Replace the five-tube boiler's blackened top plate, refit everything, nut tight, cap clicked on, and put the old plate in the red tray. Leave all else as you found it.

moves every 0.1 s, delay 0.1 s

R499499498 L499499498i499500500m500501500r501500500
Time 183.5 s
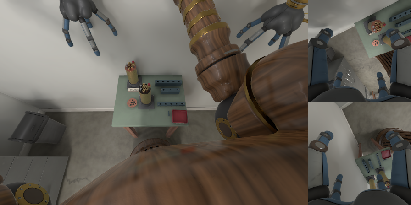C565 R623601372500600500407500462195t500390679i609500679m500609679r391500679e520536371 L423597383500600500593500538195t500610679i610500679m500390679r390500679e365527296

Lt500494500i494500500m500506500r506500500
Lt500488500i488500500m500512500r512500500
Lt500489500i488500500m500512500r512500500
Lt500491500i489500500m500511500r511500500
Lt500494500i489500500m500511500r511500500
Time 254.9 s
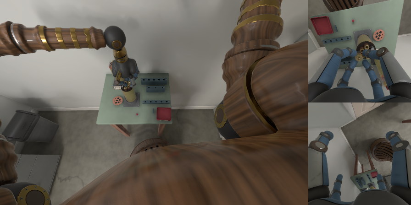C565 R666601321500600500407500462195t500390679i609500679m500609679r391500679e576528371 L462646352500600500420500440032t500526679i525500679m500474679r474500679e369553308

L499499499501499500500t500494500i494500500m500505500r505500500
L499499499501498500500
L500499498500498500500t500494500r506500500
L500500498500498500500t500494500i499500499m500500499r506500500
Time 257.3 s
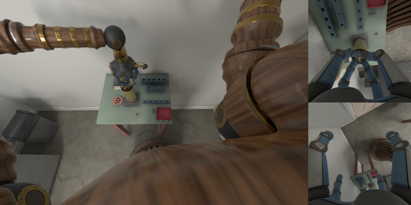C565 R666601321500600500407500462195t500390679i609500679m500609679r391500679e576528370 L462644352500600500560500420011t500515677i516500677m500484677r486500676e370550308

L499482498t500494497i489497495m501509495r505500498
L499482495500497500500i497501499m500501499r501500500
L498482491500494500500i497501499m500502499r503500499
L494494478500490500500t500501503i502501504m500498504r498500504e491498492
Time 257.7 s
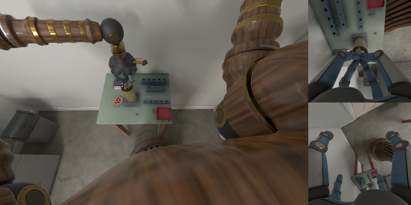C565 R666601321500600500407500462195t500390679i609500679m500609679r391500679e576528371 L461636350500600500565500424006t500513676i512500675m500487675r488500675e368546306

L489508463500487500500t500500503e484505487
L486515455500486500500t500499502i500500503m500499503r499500503
L486516453500485500500t500495500i496500500m500504500r504500500
L488518459500485500500t500495500i494500500m500505500r505500500
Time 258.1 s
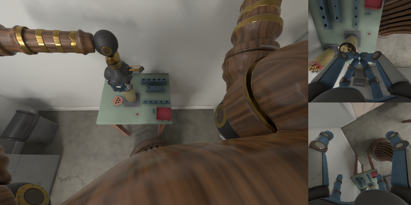C565 R666601321500600500407500462195t500390679i609500679m500609679r391500679e576528371 L456642333500600501578501438007t500512679i513500679m500485679r487500679e361547299

L494512478t500494500i494500500m500505500r505500500
L499504494499498500500i494501499m500506499r506500499
Lt500495498m500507498r507500498
L500499499500500500500t500495497i493501496m500506497r506501497
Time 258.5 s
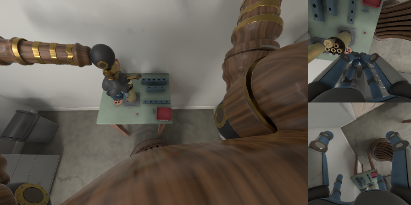C565 R666601322500600500407500462195t500390679i609500679m500609679r391500679e576528371 L455645328500600500583500444003t500510681i511499681m500488681r488499681e359549298

L500498501t500499497i497501497m500502497r502501497
L501497506t500510500i506501498m500493498r493500498
L503494514t500509497i514500499m500488499r487500498
L506491522t500514500i514500499m500487500r487500500
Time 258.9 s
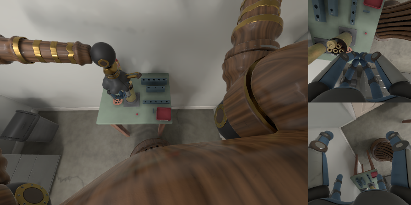C565 R666601322500600500407500462195t500390679i609500679m500609679r391500679e576528371 L456644333500600501583500444018t500518679i518500679m500481679r481500678e360548299

L509488530t500509499r490500500
L511487536i505500500
L510487534
L508489527
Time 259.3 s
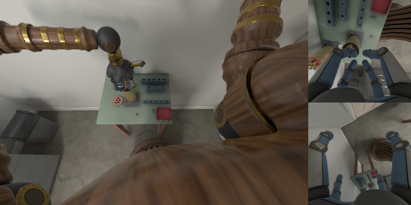C565 R666601321500600500407500462195t500390679i609500679m500609679r391500679e576528371 L460639346500600500583500444032t500526679i526500679m500474679r474500678e367547305

L505492518
L502495510
L500497504
hold
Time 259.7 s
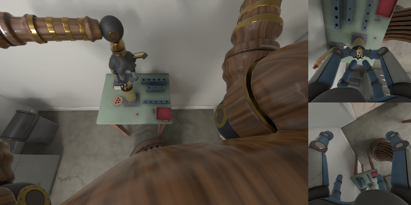C565 R666601321500600500407500462195t500390679i609500679m500609679r391500679e576528371 L462637353500600500583500444033t500526679i526500679m500474679r474500679e369546307

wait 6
L500499498
hold
hold
hold
L499500498500511500500
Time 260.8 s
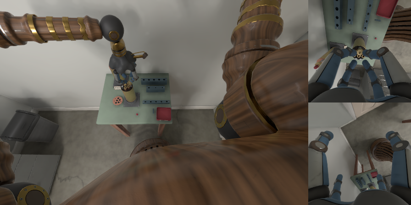C565 R666601321500600500407500462195t500390679i609500679m500609679r391500679e576528371 L462637353500600501583501444033t500526679i526500679m500474679r474500679e370546307

L499500498500523500500
L499499499500535500500
L499499499501543500500
L499499498501546500500
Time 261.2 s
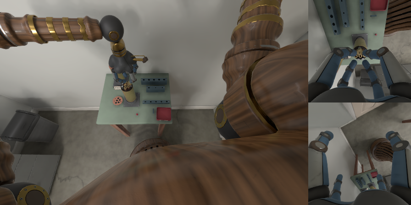C565 R666601321500600500407500462195t500390679i609500679m500609679r391500679e576528371 L462637353500600501546501411033t500526679i526500679m500474679r474500679e369547307

L500499498500547501500
L499499499500548501500
L499500499500548500500
L499500499500547500500
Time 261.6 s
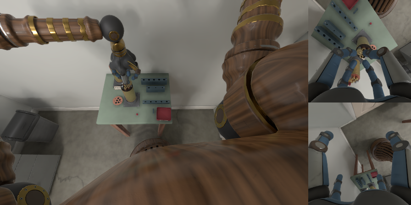C565 R666601321500600500407500462195t500390679i609500679m500609679r391500679e576528371 L462637353500600501485501401033t500526679i526500679m500474679r474500679e369549307

L500500498500547501500
L500499498500541501500
L500499498500532500500
L499499499500521500500
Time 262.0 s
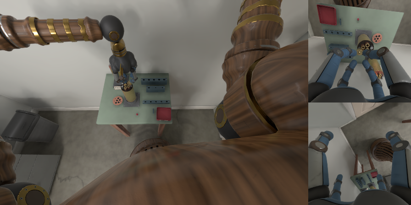C565 R666601321500600500407500462195t500390679i609500679m500609679r391500679e576528371 L462637353500600501425500434033t500526679i526500679m500474679r474500679e369550307

hold
hold
L500500498
L500504498
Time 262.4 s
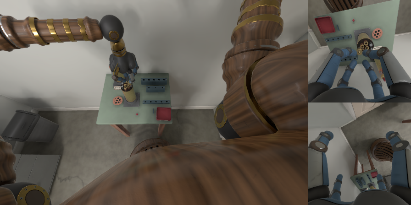C565 R666601321500600500407500462195t500390679i609500679m500609679r391500679e576528371 L462637353500600501420500440033t500526679i526500679m500474679r474500679e369550307

L500510498
L500515498
L500518498
L500514498
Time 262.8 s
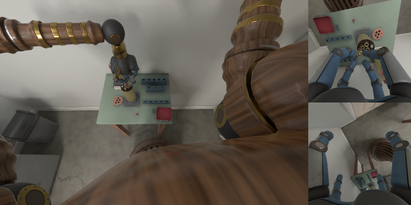C565 R666601321500600500407500462195t500390679i609500679m500609679r391500679e576528371 L462643353500600501420500440033t500526679i526500679m500474679r474500679e369553308

L499509498
L499504498
hold
hold
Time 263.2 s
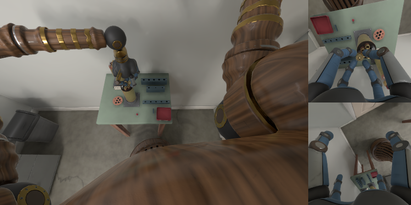C565 R666601321500600500407500462195t500390679i609500679m500609679r391500679e576528371 L462646352500600500420500440033t500526679i526500679m500474679r474500679e369555308

hold
Lt500495500i495500500m500506500r504500500
L499499499501498500500
Li495500500r504500500
L499499499500498500500t500495500i494500499m500506499r505500500
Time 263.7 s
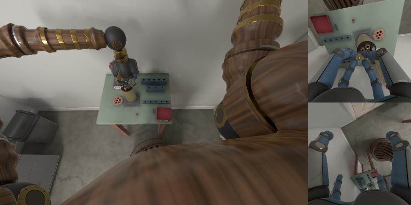C565 R666601321500600500407500462195t500390679i609500679m500609679r391500679e576528371 L462646352500600501421501439024t500522679i522500679m500478679r477500679e369554308

L500499499500497500500t500500501i499500499m500501499
L500500498500497500500t500501500r505500500
L499500498500498500500t500497498i495500498m500506498r503500498
L499500498500496500500t500493497i490500496m500510496r507500496
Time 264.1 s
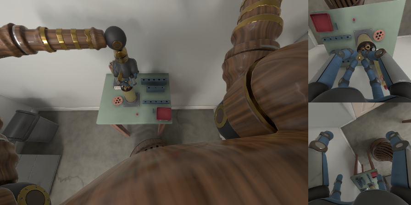C565 R666601321500600500407500462195t500390679i609500679m500609679r391500679e576528371 L462646352500600501424500435022t500521679i521500679m500480679r480500679e369554308

L500499498500488499500t500493497i489500495m500511495r508500495
L500499499500477499500
L499499499500465500500
L499499498500456500500t500493496i489499494m500511494r509501495e501503501
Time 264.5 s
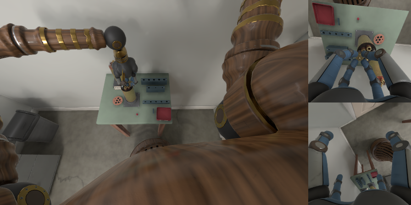C565 R666601321500600500407500462195t500390679i609500679m500609679r391500679e576528371 L462646353500600501457500410020t500520679i520501679m500480679r480500678e369554308

L500499498500453499500t500492496i488499494m499512494r510501495
L499499499500452499500i487499494m499513494
L499499499500452500500
L499500498500453500500m500513493e501503501
